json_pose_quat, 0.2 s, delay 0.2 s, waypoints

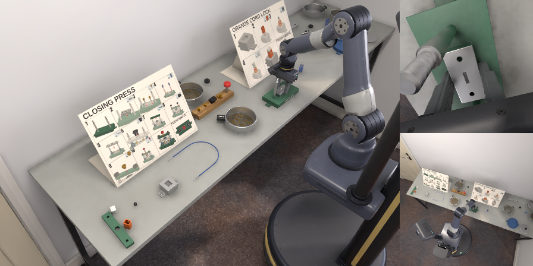R 475 -117 37, -1 0 -100, 100 1 -1, 36. Base. Camera -168 1090 1060, 49 -51 -71, -72 -70 0
{"arm": {"position": [0.475, -0.117, 0.037], "rotation": [0.000, -0.704, -0.710, 0.004], "gripper": 0.036}, "base": [0.000, 0.000, 0.000]}

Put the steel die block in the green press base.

{"arm": {"position": [0.475, -0.116, 0.037], "gripper": 0.046}, "base": [0.000, 0.001, 0.000]}
